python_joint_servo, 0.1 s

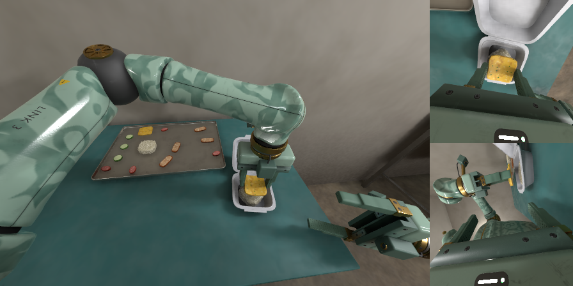R joints 33 69 -32 120 -39 61 -20, 417 -158 101, -3 100 1, 0 1 -100, 110. L joints 124 11 -100 101 134 -96 129, 470 -13 72, -1 0 -100, 22 -98 0, 57. Torso joints 163. Base. Head 17 41. Camera 231 25 401, 72 22 -66, 30 -96 0
right.servo_j([0.581, 1.212, -0.566, 2.102, -0.674, 1.067, -0.352])
right.gripper.move(0.110)
left.servo_j([2.162, 0.187, -1.747, 1.757, 2.340, -1.679, 2.249])
left.gripper.move(0.057)
torso.move(0.163)
base.move(0.000, 0.000, 0.000)
head.move(0.300, 0.723)

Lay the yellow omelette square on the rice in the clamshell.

right.servo_j([0.582, 1.211, -0.567, 2.101, -0.674, 1.068, -0.352])
left.servo_j([2.135, 0.185, -1.759, 1.757, 2.304, -1.662, 2.246])
head.move(0.297, 0.722)
